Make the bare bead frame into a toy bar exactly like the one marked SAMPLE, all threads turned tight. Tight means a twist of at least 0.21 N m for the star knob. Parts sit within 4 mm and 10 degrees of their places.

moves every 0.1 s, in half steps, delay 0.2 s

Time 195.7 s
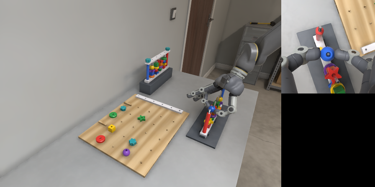C531 R579619411450584479445487582024t500474657i530608671m500521659r470601674e661484383

R500538500t500504499m500493497
R502520499t500501500m500498499
R500506500t500499500m500501500
Rt500498499m500502500
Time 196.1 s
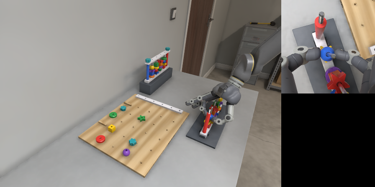C531 R579629411450584479445487582024t500474657i530608671m500522660r470601674e661491391

R500500500t500497500m500503500
Rt500496500m500504500
Rt500495500i500508494m500506500r500511493
Rt500497500i500507495r500517488
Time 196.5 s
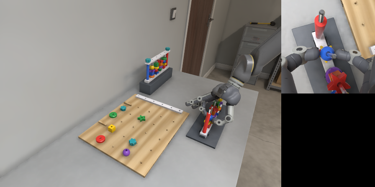C531 R579630411450584480445487582030t500471657i530608671m500524660r470601674e661491391

Ri500512490r500518487
R500496500r500513490
R500480500i500507494r500508494
R499458498t500500501i500505496
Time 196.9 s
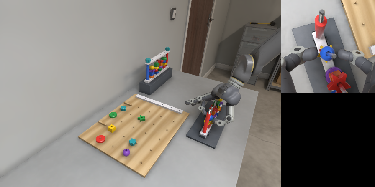C531 R579630411450584480445487582038t500468657i530614666m500530660r470618662e661491391

R500432500r500502498
R497416500t500497500i500506495m500504500
R476416506500502500500
R450428511500504500500t500497500i500505496
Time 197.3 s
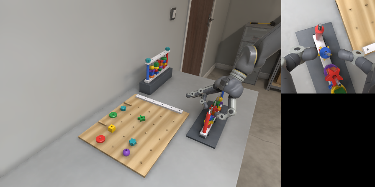C531 R579618411450584480445487582039t500468658i530617664m500530660r470624658e661485385

R424450516499508498500i500505496
R408472518498512501500i500505496
R402488520498512501500i500504496
R402496520500514500500
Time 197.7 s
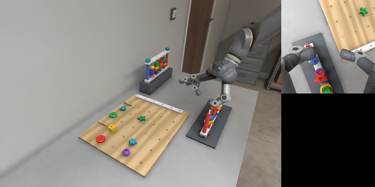C531 R566604413450585482449488585045t500465658i530622660m500534660r470624657e655478376

R400502522501516502500i500503497
R402506520501516502500i500505496
R402510520501516502500
R400514522503518500500i500502498
